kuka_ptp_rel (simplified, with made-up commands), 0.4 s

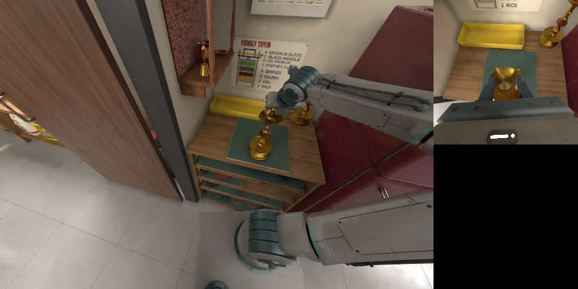R joints 103 41 117 124 -65 51 -131, 496 -111 306, 61 -9 -79, -14 -99 0, 44. Torso joints 524. Base. Camera 1 147 671, 65 -2 -76, -4 -100 0

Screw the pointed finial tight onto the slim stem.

PTP_REL {A1 0.67, A2 0.29, A3 1.36, A4 -0.26, A5 0.72, A6 0.99, A7 -0.48}
